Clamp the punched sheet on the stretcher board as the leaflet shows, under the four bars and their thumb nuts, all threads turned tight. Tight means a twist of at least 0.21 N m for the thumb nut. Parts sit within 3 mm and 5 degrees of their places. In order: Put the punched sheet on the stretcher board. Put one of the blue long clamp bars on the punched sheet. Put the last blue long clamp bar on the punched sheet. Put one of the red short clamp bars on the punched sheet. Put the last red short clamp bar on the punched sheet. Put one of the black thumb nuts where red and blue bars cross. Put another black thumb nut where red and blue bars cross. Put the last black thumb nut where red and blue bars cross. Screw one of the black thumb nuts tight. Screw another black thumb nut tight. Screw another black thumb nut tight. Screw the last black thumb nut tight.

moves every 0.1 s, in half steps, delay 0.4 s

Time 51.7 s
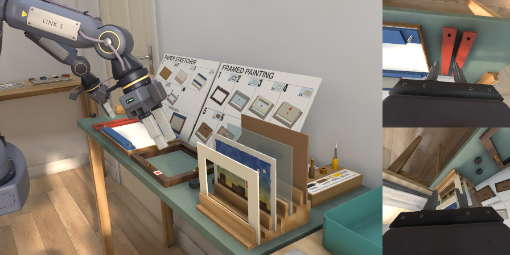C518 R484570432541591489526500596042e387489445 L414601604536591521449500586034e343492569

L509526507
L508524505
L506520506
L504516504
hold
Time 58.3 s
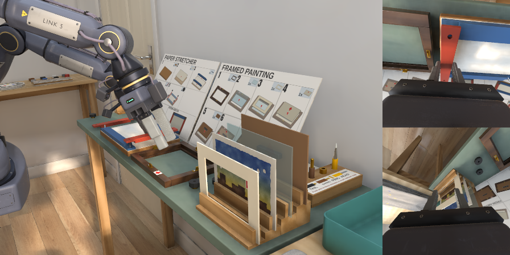C518 R484570432541591489526500596042e387489445 L461602538536591522448500586027e369515527

L496510500
L496510500
L498508500
hold
hold
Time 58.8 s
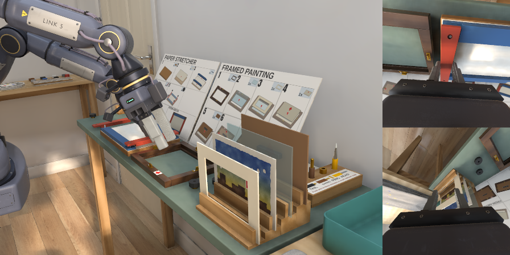C518 R484570432541591489526500596042e387489445 L462605537536591522448500586027e370517527

hold
hold
L498498502500500500510
hold
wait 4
L496496500
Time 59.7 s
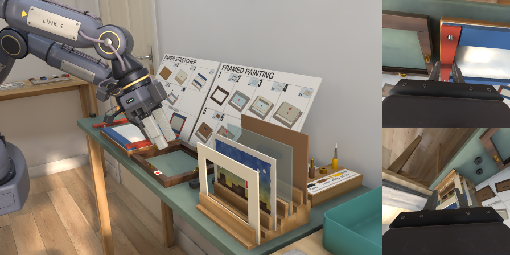C518 R484570432541591489526500596042e387489445 L462606537536591522448500586027e370517527

L494482498
L490466499500500500503
L479450509
L464442529
L446448556
L433464579
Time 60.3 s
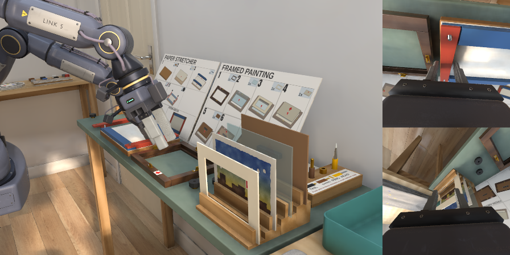C518 R484570432541591489526500596042e387489445 L461604537536591522448500586037e369515527

L428478589
L428486593
L430492593
L430496595
L432500595500498500500
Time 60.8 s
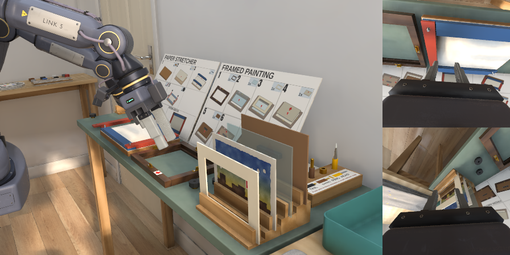C518 R484570432541591489526500596042e387489445 L449593550536591522448500586040e358501536

L433502597
L435506597
L433510599
L437516597
L437520601
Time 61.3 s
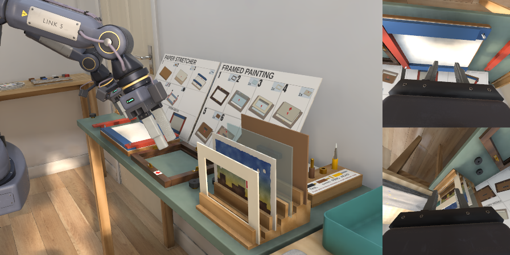C518 R484570432541591489526500596042e387489445 L432592574536591522448500585040e347492550

L444524596
L450528590
L463528571
L473522550
L488510523
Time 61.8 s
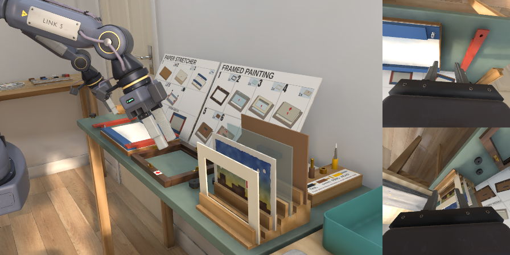C518 R484570432541591489526500596042e387489445 L416596600536591522448500585040e340490568

hold
hold
hold
hold
hold
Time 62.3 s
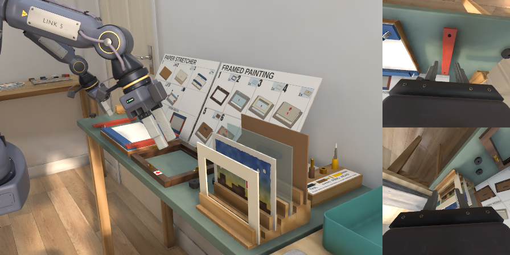C518 R484570432541591489526500596042e387489445 L409601614536591522448500585040e339492576

L500500500
hold
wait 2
L502510502
L506522504
L510528505
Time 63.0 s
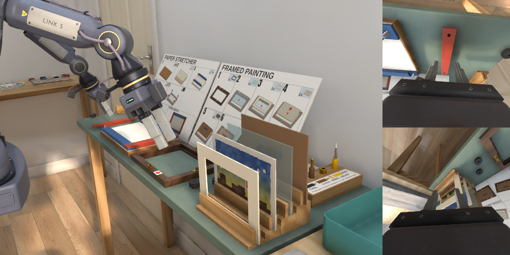C518 R484570432541591489526500596042e387489445 L409601614536591522448500585040e339492576

L511526507
L509526507
L507524508
L506520506
L504516504498500500500
hold
